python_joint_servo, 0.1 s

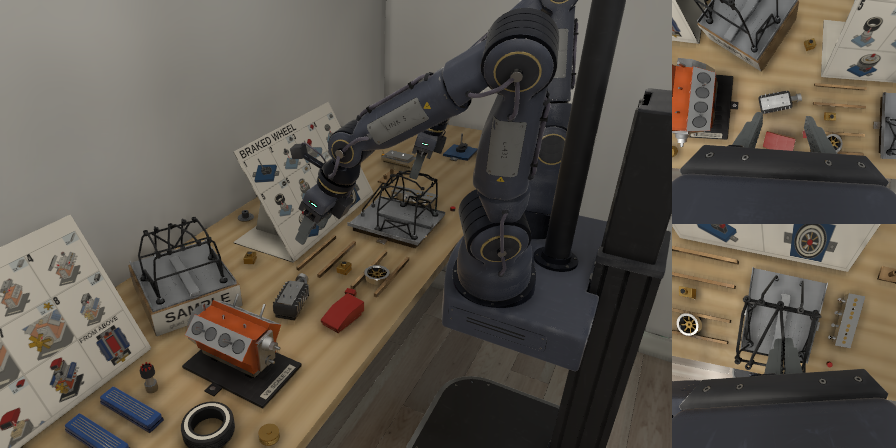R joints -20 10 3 130 -36 37 33, 354 -120 159, 25 7 -97, 28 -96 0, 3. L joints 30 -6 18 127 -20 30 -3, 389 299 201, 44 -2 -90, -2 -100 1, 60. Torso joints 503. Base. Camera -149 1066 751, 46 -73 -50, -85 -52 -3
right.servo_j([-0.355, 0.179, 0.057, 2.275, -0.620, 0.650, 0.577])
right.gripper.move(0.003)
left.servo_j([0.522, -0.099, 0.311, 2.217, -0.343, 0.519, -0.045])
left.gripper.move(0.060)
torso.move(0.503)
base.move(0.000, 0.000, 0.000)

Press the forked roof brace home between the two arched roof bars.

right.servo_j([-0.354, 0.179, 0.056, 2.275, -0.621, 0.649, 0.576])
right.gripper.move(0.000)
